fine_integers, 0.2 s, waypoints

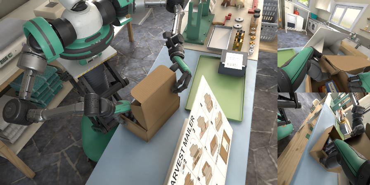R 472 -137 50, 26 7 -96, -19 98 1, 3, tips 15 35 124, 23 54 125, 3 52 125, -12 52 120, -26 51 109. L 550 49 157, 13 -86 -50, -99 -9 -11, 32, tips 15 -9 124, 21 -54 126, 4 -57 125, -13 -55 122, -28 -54 110. Base. Camera 938 -422 784, -54 42 -73, 68 72 -9
47246,-13689,4999,-2772,28574,578,338,1485,3454,12371,2318,5360,12548,280,5225,12454,-1220,5184,12034,-2640,5097,10879,54979,4882,15655,16452,-15978,10619,3228,1477,-861,12441,2124,-5433,12581,425,-5745,12506,-1272,-5498,12202,-2803,-5408,10956,0,0,0

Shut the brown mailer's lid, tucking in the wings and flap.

47278,-13719,4682,-2771,28602,581,0,1646,6683,10862,1987,3752,11839,465,4144,11871,-1211,4861,11845,-2558,5009,10847,54886,4836,15624,16456,-15955,10610,777,1628,-3460,12091,2026,-4638,12189,425,-5294,12307,-1222,-5199,12053,-2702,-5267,10906,-14,2,0
